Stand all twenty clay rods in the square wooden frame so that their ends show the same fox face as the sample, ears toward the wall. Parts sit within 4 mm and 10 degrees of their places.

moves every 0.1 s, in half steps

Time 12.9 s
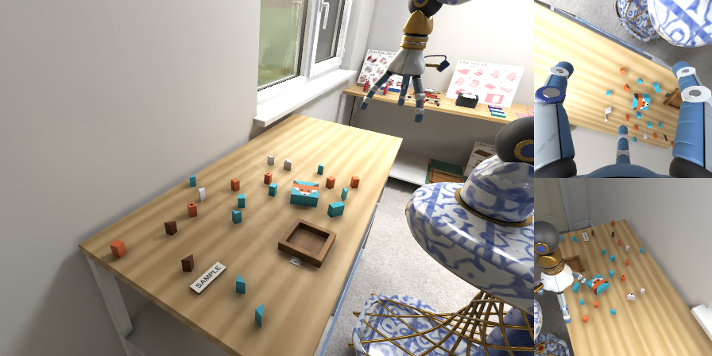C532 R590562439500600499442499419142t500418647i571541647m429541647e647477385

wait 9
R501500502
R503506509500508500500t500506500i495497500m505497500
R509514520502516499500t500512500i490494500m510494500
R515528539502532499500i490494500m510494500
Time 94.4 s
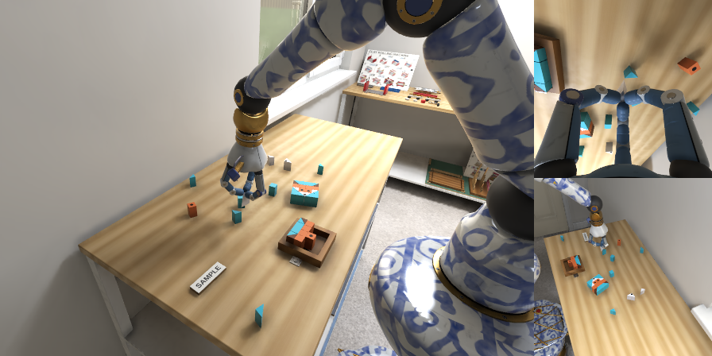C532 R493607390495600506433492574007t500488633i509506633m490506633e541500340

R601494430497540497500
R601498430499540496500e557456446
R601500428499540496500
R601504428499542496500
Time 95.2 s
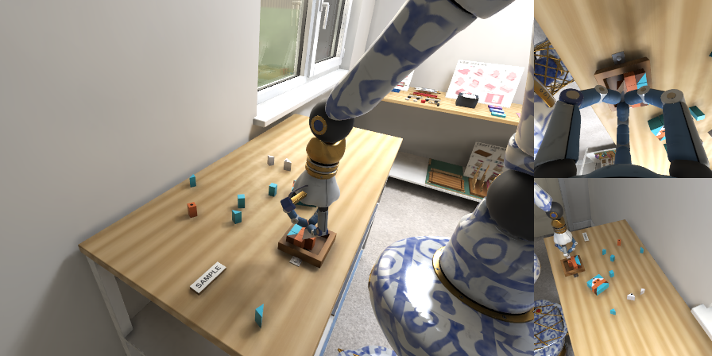C532 R528610366499600506475494597007t500488633i509506633m490506633e565484326

R507504496
hold
hold
R502502500497496507500i499498499
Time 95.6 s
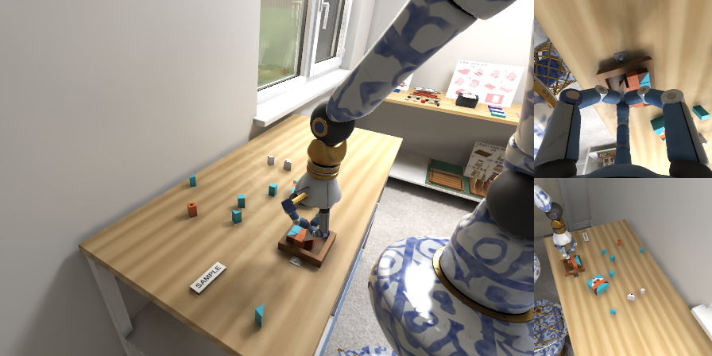C532 R529610366499600506475494597007t500488633i509506633m490506633e565484325

R505504497497494513500
R506510499496496509500
R502516500
R499522506
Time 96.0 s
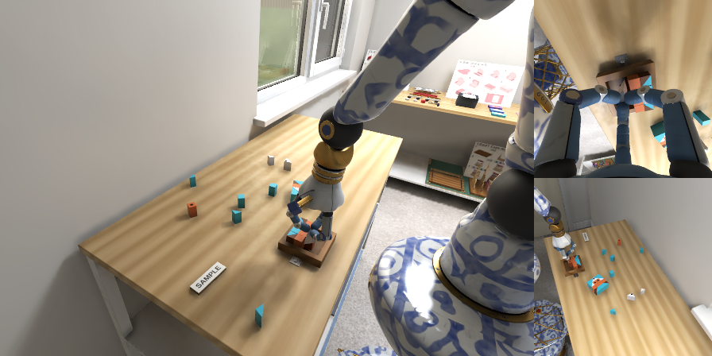C532 R529613366494600504473495596007t500488633i509505633m490506633e566484329

R502522510
R502522508500500502500
R500522502
R498520500
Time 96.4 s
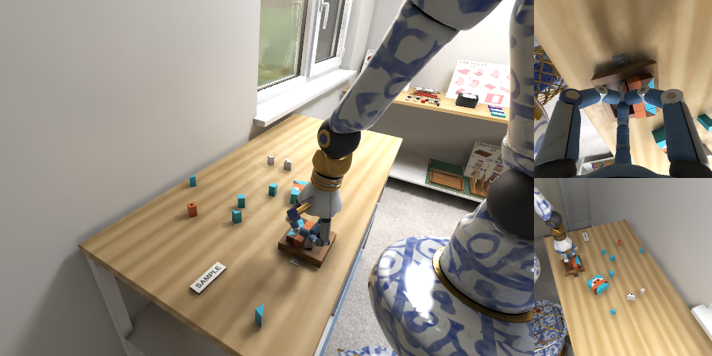C532 R529617367494600504473495596007t500488633i509505633m490506633e562486331

R496514501
R496508501
hold
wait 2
R500500502i499499499m501500499
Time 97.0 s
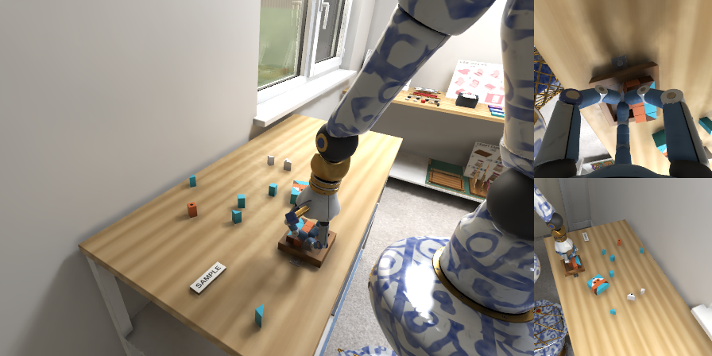C532 R529619367493600504473494596007t500488633i509505633m490506633e560487332

R500500502498502500500t500499500i499500500m501500500
Ri501501500m499501500
Rt500498500i502501500m498501500
R500494500t500496500i505503500m495502500
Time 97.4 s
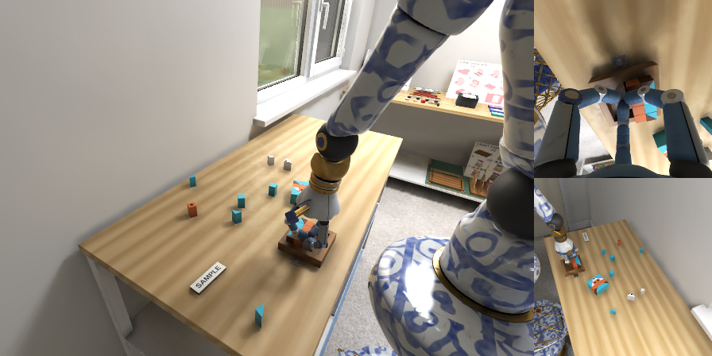C532 R529619367493600503474495597008t500487633i510506633m490506633e560487332

R498488500t500491500i509505500m491505500
R485478507t500489500i511506500m489506500
R463470517i509505500
R425464529500500498500
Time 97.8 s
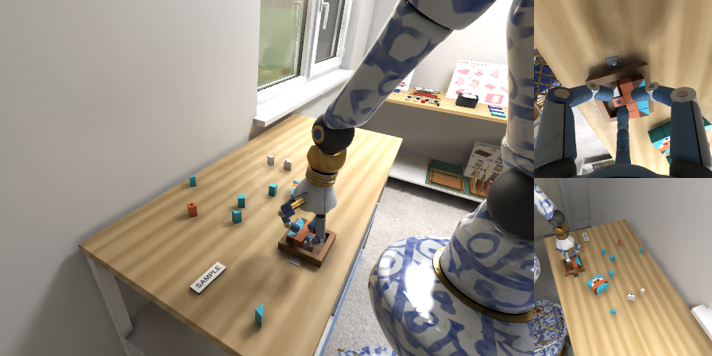C532 R525615369493600503474495597030t500476633i520511633m480512633e561486331

R393464543499500496500e442532487
R378476550499500496500e421550497
R375492553497502497500e414560511
R376500551e417568523
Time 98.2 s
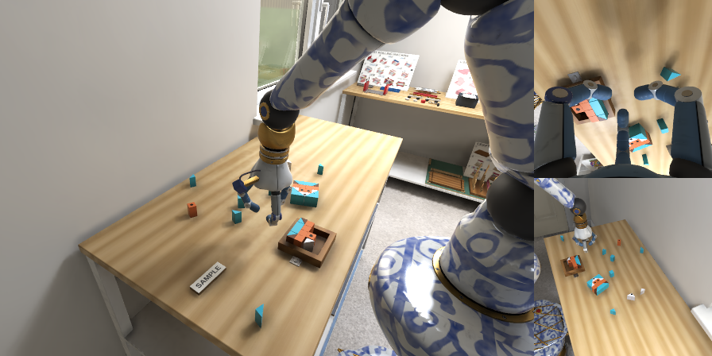C532 R501610378497600502475498597035t500475633i522513633m478513633e546496330

R376502551498500498500
R376508551
R377516553498500500500
R375530553498502500500
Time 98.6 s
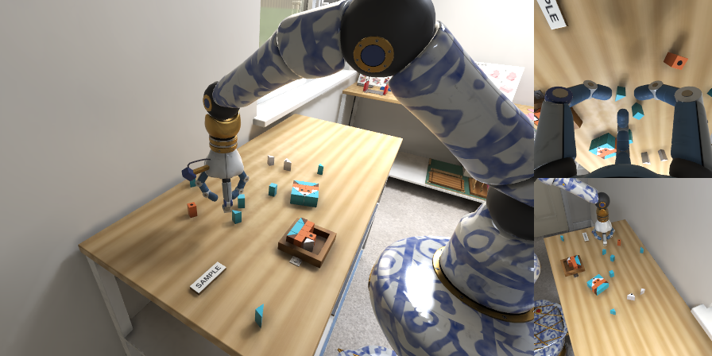C532 R475611389499600500475500597035t500475633i522513633m478513633e530514339

R380540552498502500500
R408542539
R442534525500500502500
R472518512
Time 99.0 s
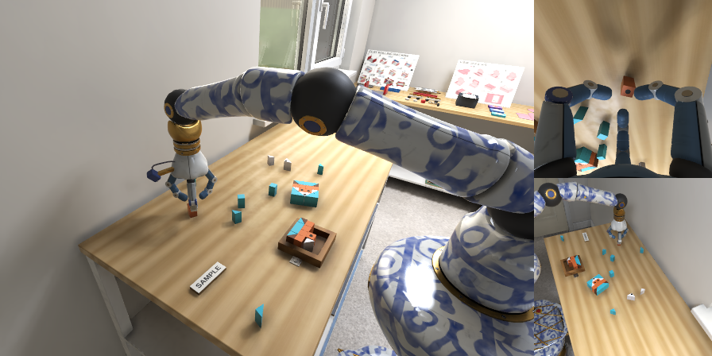C532 R456619396502600499475501597035t500475633i522513633m478513633e521537352

hold
hold
hold
R500508498498498502500t500504500i497498500m503498500
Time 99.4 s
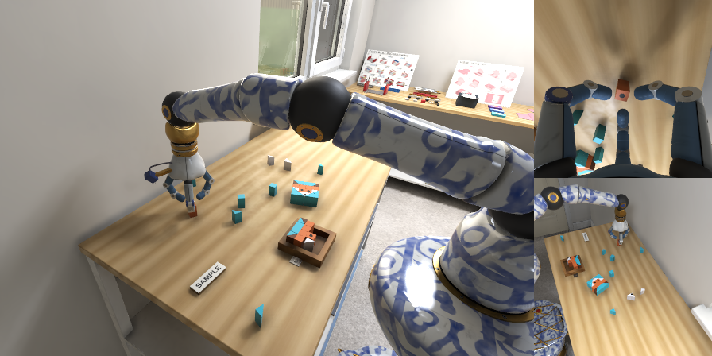C532 R455620397501600499475501597035t500475633i522513633m478513633e520539353

R500514498t500506500i495497500m505497500
R500510500
Rt500504500i495497500m505497500
Rt500503500i495497500m505497500
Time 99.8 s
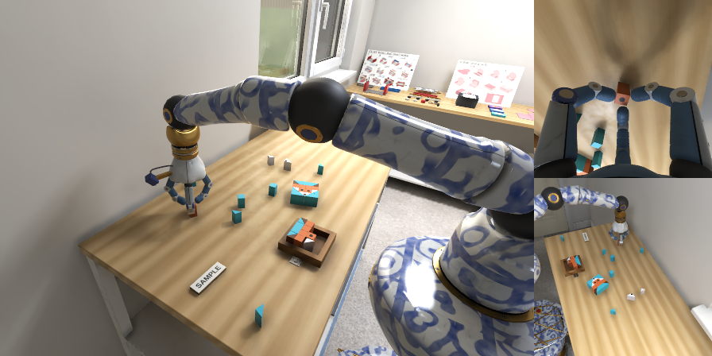C532 R455622397500600499474501597024t500480633i517510633m483510633e520539353

Rt500503500i495497500m505497500
Rt500504500i495497500m505497500
Rt500500499i499499499m501500499
Rt500501498i497498497m503499497
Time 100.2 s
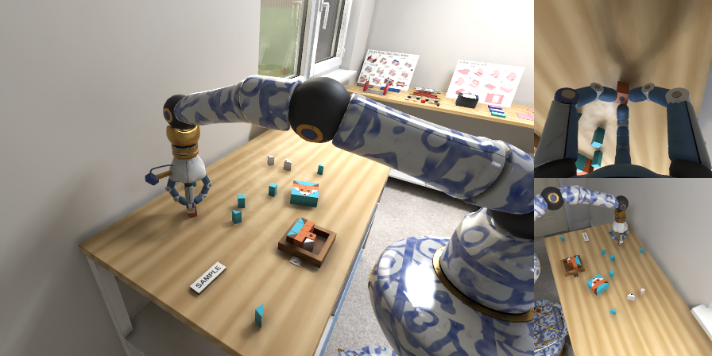C532 R455621397500600499474501597018t500482634i515508634m485508634e520539353

hold
hold
R502498500
R516492496500496500500i496499498
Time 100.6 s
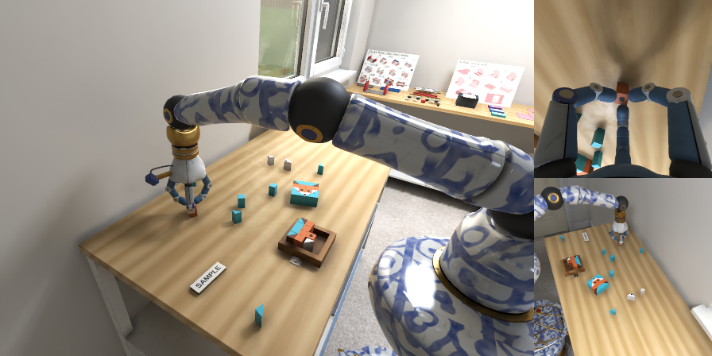C532 R455622397500600499474501597019t500482633i515508633m485508633e520539353

R535482490502492500500
R567466481502488500500
R596456472500482500500e540388442
R612446468500480500500
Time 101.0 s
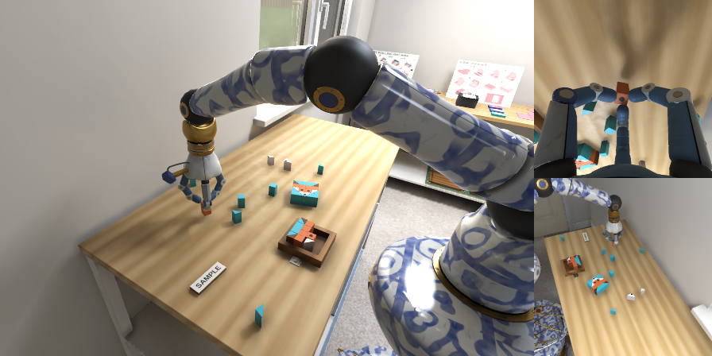C532 R468616393499600500466500594019t500482633i515508633m485508633e525522345

R615444466500478498500
R615458466500478498500
R616474468499478496500
R616488468499480496500
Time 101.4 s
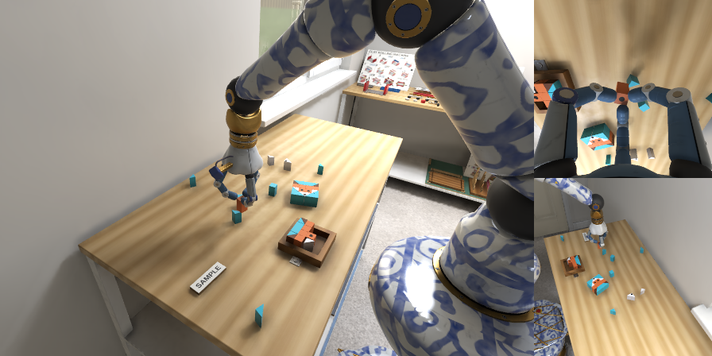C532 R492607387498600500452499588019t500482633i515508633m485508633e540501337

R614494468499480496500
R616498468500478498500
R616498468500478498500e572452490
R616502470500478498500
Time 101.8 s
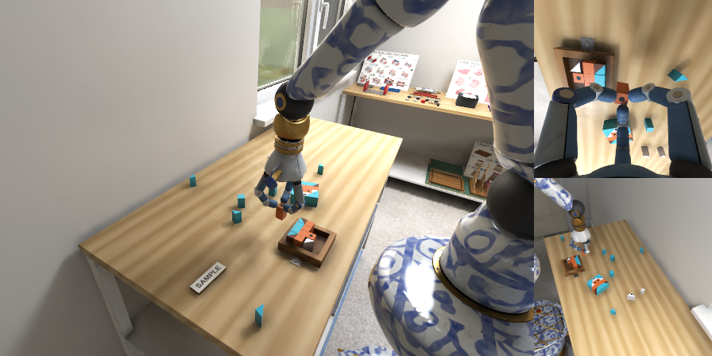C532 R516607380498600500439499579019t500482633i515508633m485508633e556489335

R608508469499480496500
R583512479499486496500
R552514486500492498500
R523510495500496498500
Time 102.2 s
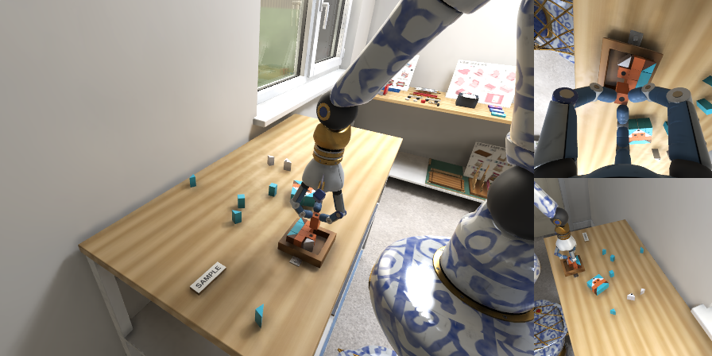C532 R534609375499600499431500572019t500482633i515508633m485508633e567483336

R508504498
hold
hold
R500502502498504502500
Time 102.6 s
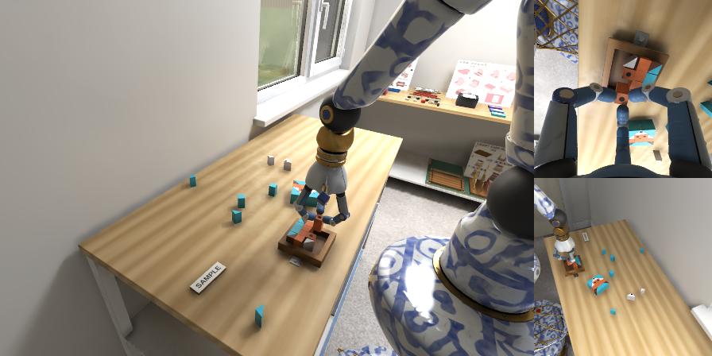C532 R535610375500600499430500572019t500482633i515508633m485508633e567483336

R501506504499506504500
R501512504498504502500
R500518500
R500528500
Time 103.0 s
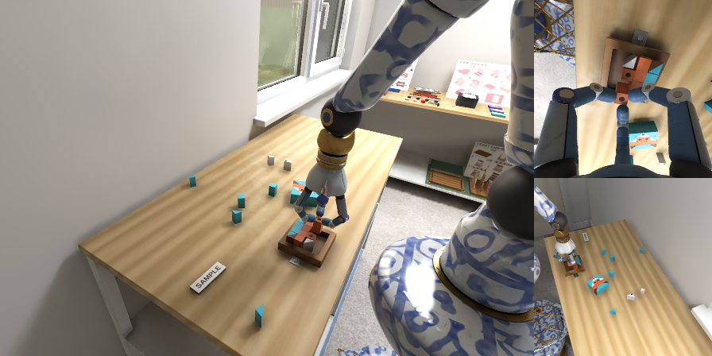C532 R535612375498600498432500573019t500482633i515508633m485508633e565484337

R500534500
R496532499
R493526497
R493514497
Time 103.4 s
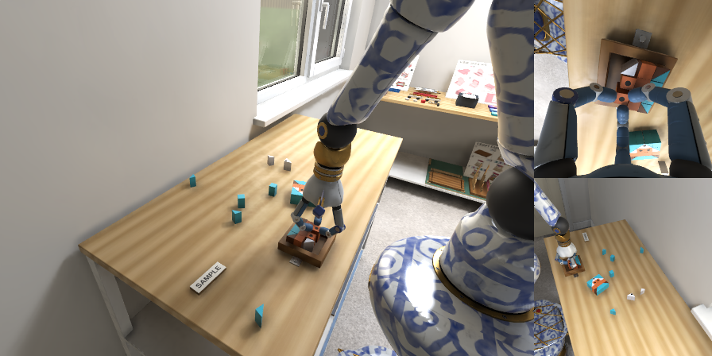C532 R534619375498600498432500574019t500482633i515508633m485508633e559487340

R492504500
hold
hold
hold
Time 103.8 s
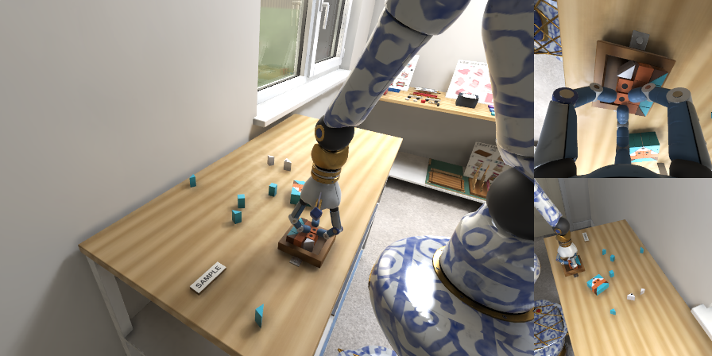C532 R533619375498600498432500573019t500482633i515508633m485508633e558488340

R502500498500502502500t500501500i498499499m501499500
Rt500499500i499500500m500499500
R502500498498500502500i501501500m499501500
Rt500498500i502501500m498501500
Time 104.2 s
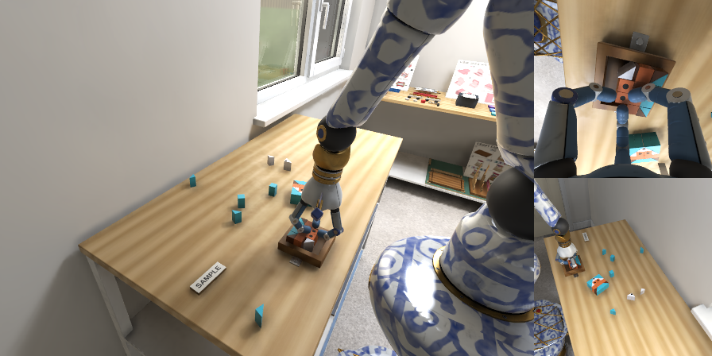C532 R533619374497600498433499574019t500481633i515508633m485508633e559487340

R500494500t500498500i504502500m497502500
R498488502
R495478515502500500500i502501500
R492470537502502500500
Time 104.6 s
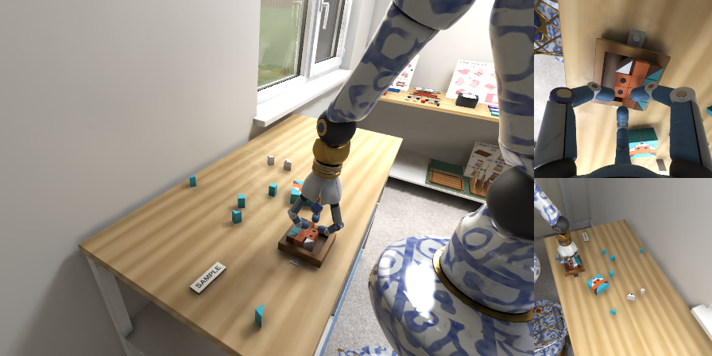C532 R532616376497600499432499574025t500479633i518510633m482510633e561487340

R483464571502502500500m500501500
R474462604502502502500
R470474620504502501500
R471490624504502501500e453538548
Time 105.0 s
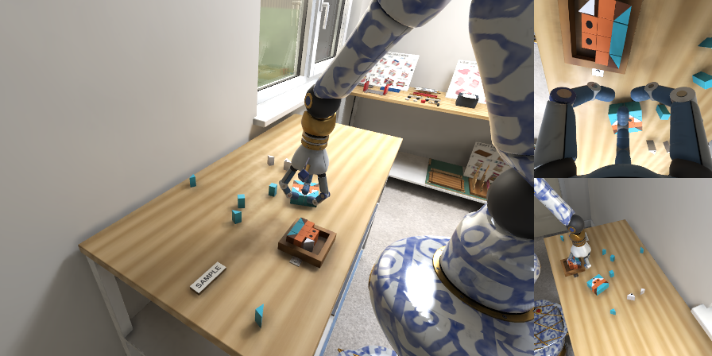C532 R527610398496600500434498575025t500479633i518510633m482510633e558489345

R470500620504504501500
R470502622505504503500
R470500620507502503500
R470500620507502503500
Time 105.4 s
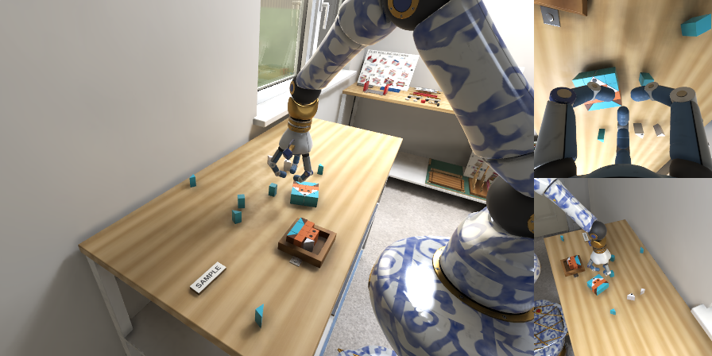C532 R521610423496600503435495576025t500479633i518510633m482510633e548499358

R470502620
R470502622505502503500
R470506622507504503500
R470510620507504503500
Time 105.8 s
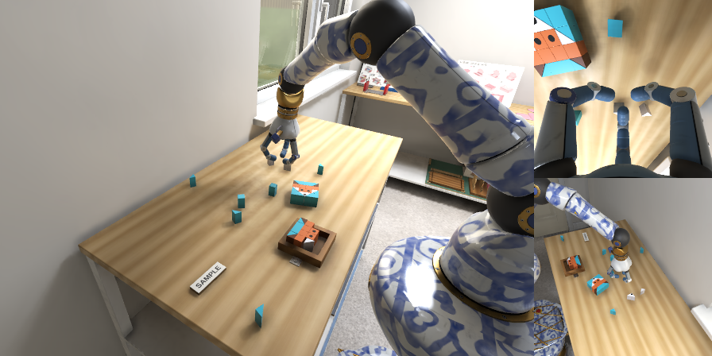C532 R514611448495600505437493577025t500479633i518510633m482510633e544513373

R468526622
R469540618505502505500
R477542589505502505500
R486532555
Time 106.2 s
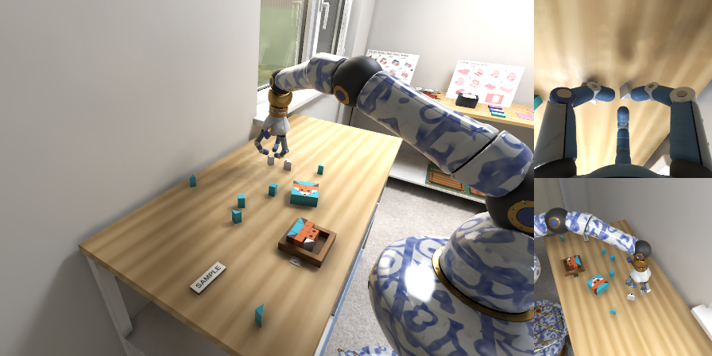C532 R509618469495600507438491578025t500479633i518510633m482510633e545536391

R492518527
hold
hold
hold
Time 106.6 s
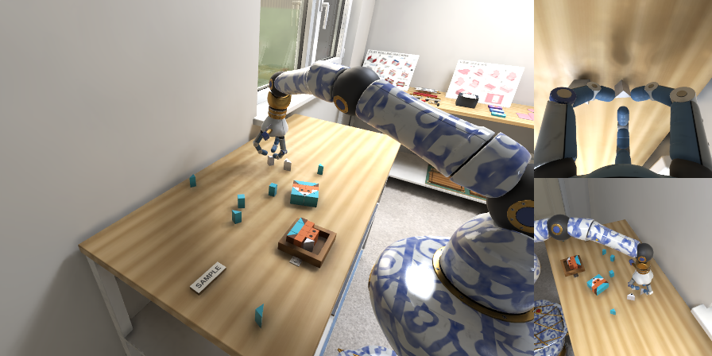C532 R508619471494599508438490578025t500479633i518510633m482510633e547541395

R496508501502502500500t500505500i495497500m505497500
R496518501504504499500
R496522501t500505500i495497500
R500520500t500504500i495497500m505497500
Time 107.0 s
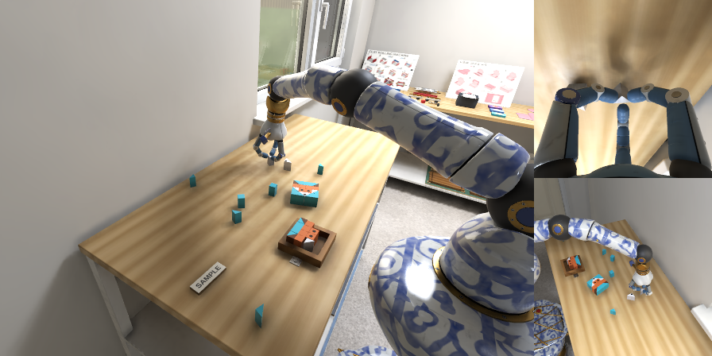C532 R508623472494599509439489579015t500484633i513507633m487508633e546542394

R500512500t500504500i495497500m505497500
Rt500504500i495497500
Rt500504500i497499499
R500500500t500501498i497499497m503498497
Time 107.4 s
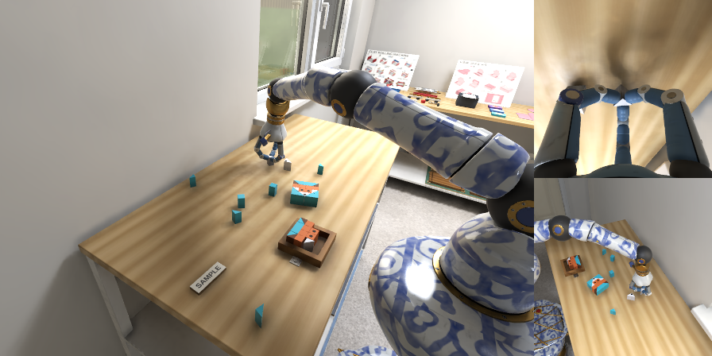C532 R508624472494599510439489579009t500487634i510506634m489506634e546543394

hold
Ri497498497
Rt500501499
R502498498
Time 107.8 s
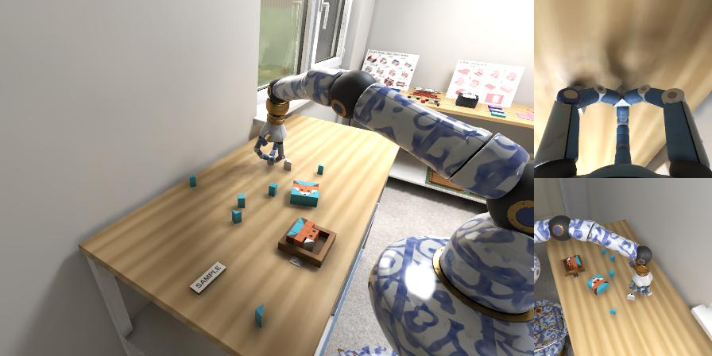C532 R508624472494599510439489579008t500486632i510505633m490506632e546543394

R502492489500506500500
R503482479498516500500
R509468459498530498500
R514462444498544498500e471434443
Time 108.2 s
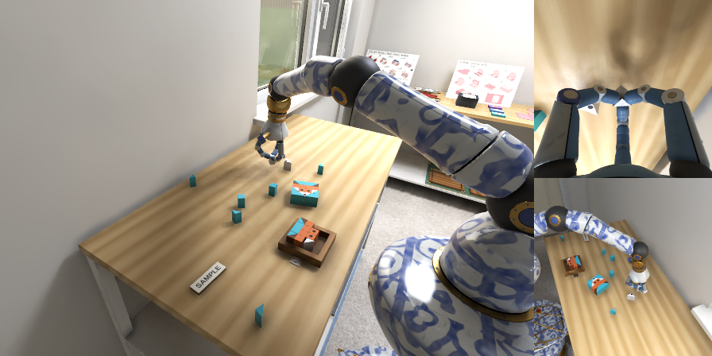C532 R509619466496599510452489587008t500486632i510505633m490506632e543536390

R516478433498550498500
R514502435496550499500
R511516450498538498500
R507518470498524498500
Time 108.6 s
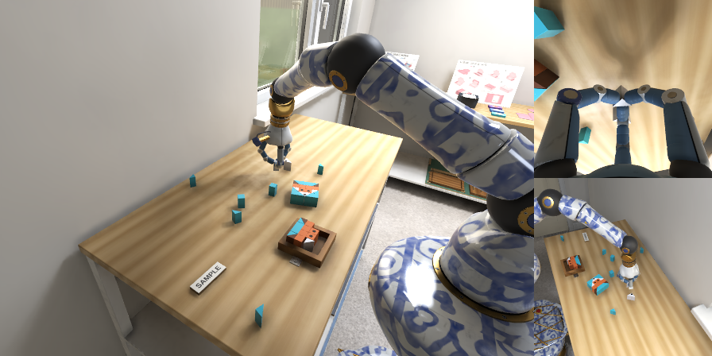C532 R512620454499600509481491598008t500486632i510505633m490506632e538526378

R503512485498512498500
hold
R500500498500500498500
hold
